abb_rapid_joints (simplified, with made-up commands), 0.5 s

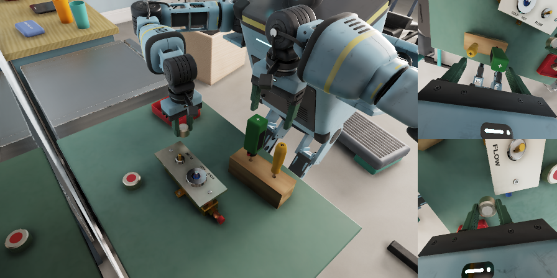R joints 116 28 -95 110 -89 87 -8, 435 -84 951, 0 -1 -100, 100 0 0, 37. L joints 135 41 -82 130 116 -96 98, 327 145 1108, 0 1 -100, 12 -99 -1, 87. Torso joints 434. Base. Camera 767 456 1517, -45 -56 -69, -79 61 2
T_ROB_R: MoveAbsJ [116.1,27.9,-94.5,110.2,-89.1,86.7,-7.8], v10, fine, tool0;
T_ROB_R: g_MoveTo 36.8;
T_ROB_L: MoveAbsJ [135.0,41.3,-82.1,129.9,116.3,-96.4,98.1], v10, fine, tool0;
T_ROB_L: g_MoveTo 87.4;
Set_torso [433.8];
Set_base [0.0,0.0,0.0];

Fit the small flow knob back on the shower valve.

T_ROB_R: MoveAbsJ [117.5,12.4,-91.9,87.1,-86.5,89.6,-15.4], v300, fine, tool0;
T_ROB_R: g_MoveTo 27.0;
T_ROB_L: MoveAbsJ [135.7,61.2,-76.9,130.9,119.9,-107.1,82.1], v300, fine, tool0;
T_ROB_L: g_MoveTo 106.4;
Set_base [0.1,0.0,0.0];
